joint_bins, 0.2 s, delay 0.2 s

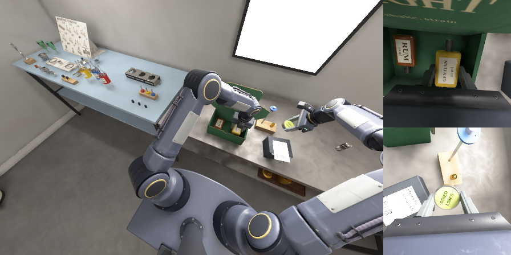R joints 18 44 11 70 -11 53 -94, 620 -291 146, 22 26 -94, 97 -10 20, 56. L joints -25 63 5 75 -33 51 50, 537 -46 70, 10 1 -99, 1 -100 0, 51. Torso joints 583. Base. Head 25 57. Camera 37 28 734, 49 23 -84, 43 -90 0

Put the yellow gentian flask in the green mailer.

128 128 128 128 128 128 128 113 129 134 126 127 127 121 129 154 128 128 128 128 128 128
